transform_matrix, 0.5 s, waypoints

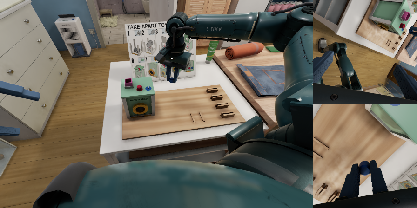R 467 -318 164, 0 0 -100, 83 55 0, 19. L 410 145 276, -3 -67 -74, 1 -74 67, 110. Base. Head -29 49. Camera 98 -38 525, 57 -32 -75, -48 -88 0
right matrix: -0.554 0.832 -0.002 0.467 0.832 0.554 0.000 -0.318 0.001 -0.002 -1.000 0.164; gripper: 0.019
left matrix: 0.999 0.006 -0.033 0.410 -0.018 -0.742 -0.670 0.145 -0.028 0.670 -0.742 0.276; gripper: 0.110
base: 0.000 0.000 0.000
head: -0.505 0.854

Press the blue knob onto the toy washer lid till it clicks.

right matrix: -0.428 0.904 -0.004 0.468 0.904 0.428 -0.003 -0.217 -0.001 -0.005 -1.000 0.197; gripper: 0.000
left matrix: 0.999 0.006 -0.033 0.410 -0.017 -0.742 -0.670 0.146 -0.028 0.671 -0.741 0.276
